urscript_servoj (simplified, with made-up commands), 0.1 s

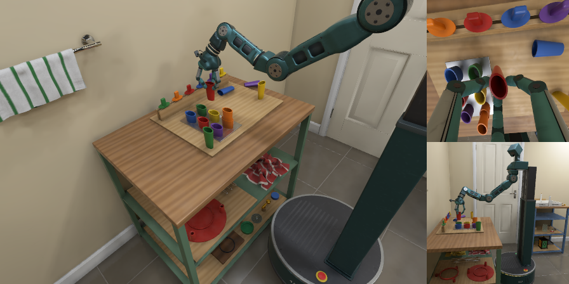R joints -4 45 72 28 -84 134, 653 94 140, 8 -2 -100, -58 -81 -3, 30, tips 0 -24 152, 21 12 153, -20 12 152. Torso joints 648. Base. Camera -109 806 679, 56 -52 -65, -71 -70 -6
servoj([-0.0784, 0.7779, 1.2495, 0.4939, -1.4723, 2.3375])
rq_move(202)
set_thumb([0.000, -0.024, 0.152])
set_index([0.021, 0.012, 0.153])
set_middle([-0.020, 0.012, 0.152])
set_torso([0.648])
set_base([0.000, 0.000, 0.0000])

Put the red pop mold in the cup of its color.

servoj([-0.1847, 0.7129, 1.4149, 0.4074, -1.5054, 2.4996])
rq_move(228)
set_thumb([0.000, -0.016, 0.149])
set_index([0.009, 0.005, 0.147])
set_middle([-0.009, 0.005, 0.147])
set_base([0.000, 0.000, -0.0001])
